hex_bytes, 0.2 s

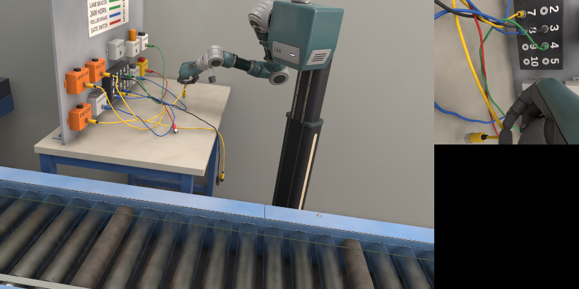R -97 531 1739, -12 77 63, -98 1 -19, 0, tips 18 37 107, 19 52 108, 7 45 63, -10 43 56, -22 42 51. Base. Camera 1486, 4 43 90, 100 -9 0

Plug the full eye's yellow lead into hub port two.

7ED77F8C08E580E908FFF800800800800800800800800800800800800800800800800800800
